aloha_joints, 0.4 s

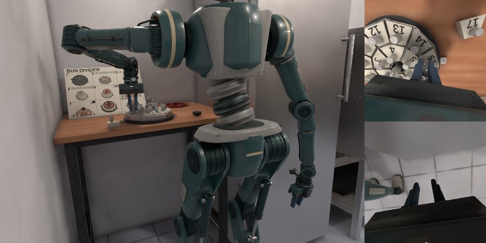R joints -8 28 -58 21 16 16 -138, 77 -428 443, 24 2 -97, 7 -100 0, 30. L joints 99 59 -114 111 -91 74 -144, 421 272 943, 0 0 -100, 26 97 0, 15. Torso joints 441. Base. Camera -743 468 1131, 91 -35 -22, -36 -93 -4
[1.733, 1.023, -1.986, 1.934, -1.587, 1.284, -2.508, 0.13, -0.141, 0.493, -1.011, 0.361, 0.284, 0.279, -2.402, 0.28, 0.441, 0.000, 0.000, 0.000]

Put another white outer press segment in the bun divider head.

[1.715, 1.021, -1.991, 1.931, -1.604, 1.266, -2.504, 0.27, -0.141, 0.493, -1.010, 0.361, 0.284, 0.280, -2.402, 0.28, 0.441, 0.000, 0.000, 0.000]
